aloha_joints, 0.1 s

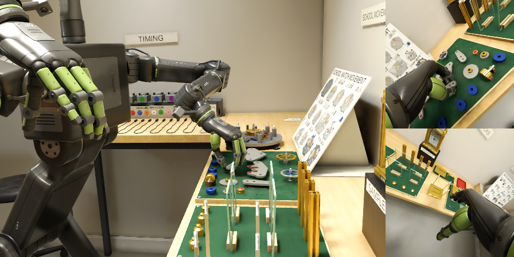R joints -17 79 59 116 86 -97 16, 350 -458 254, 0 0 -100, 100 0 0, 96, tips 15 -12 123, 21 106 124, 4 106 125, -13 107 122, -28 104 102. L joints 81 38 -100 130 30 -84 94, 428 83 28, 12 -1 -99, -99 9 -12, 12, tips 15 -32 124, 24 -60 125, 6 -59 125, -10 -40 58, -21 -40 53. Torso joints 431. Base. Camera 683 -835 344, -36 91 -21, 93 35 -5
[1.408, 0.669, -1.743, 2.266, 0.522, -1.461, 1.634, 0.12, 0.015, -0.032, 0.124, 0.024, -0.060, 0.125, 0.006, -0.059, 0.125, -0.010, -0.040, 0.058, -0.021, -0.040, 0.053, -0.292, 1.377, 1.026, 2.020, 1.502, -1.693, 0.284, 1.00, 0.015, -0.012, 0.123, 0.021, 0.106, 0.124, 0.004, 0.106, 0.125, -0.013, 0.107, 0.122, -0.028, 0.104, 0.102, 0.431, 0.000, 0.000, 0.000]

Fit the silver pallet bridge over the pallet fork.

[1.443, 0.671, -1.740, 2.276, 0.557, -1.466, 1.634, 0.00, 0.016, -0.045, 0.120, 0.023, -0.053, 0.122, 0.005, -0.053, 0.122, -0.010, -0.041, 0.057, -0.021, -0.041, 0.052, -0.289, 1.383, 1.028, 2.015, 1.507, -1.695, 0.285, 1.00, 0.015, -0.012, 0.123, 0.021, 0.106, 0.124, 0.004, 0.106, 0.125, -0.013, 0.107, 0.122, -0.028, 0.104, 0.102, 0.428, 0.000, 0.000, 0.000]
